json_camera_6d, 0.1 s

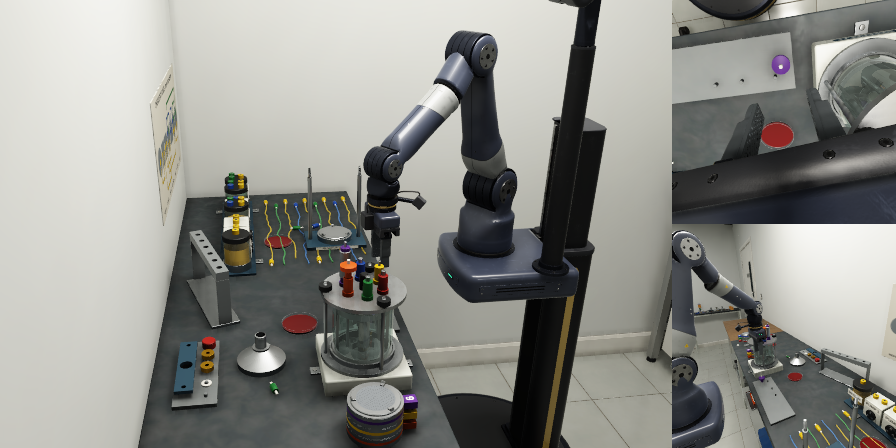R 102 76 1513, -1 92 39, 28 37 -88, 47. Base. Camera 1713, 0 -92 -39
{"arm": {"position": [0.102, 0.076, 1.513], "rotation": [0.960, -0.102, 0.262, 0.281, 0.373, -0.884], "gripper": 0.047}, "base": [0.000, 0.000, 0.000]}

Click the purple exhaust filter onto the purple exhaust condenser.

{"arm": {"position": [0.104, 0.119, 1.538], "rotation": [0.985, -0.059, 0.160, 0.170, 0.384, -0.908], "gripper": 0.047}, "base": [0.000, 0.000, 0.000]}
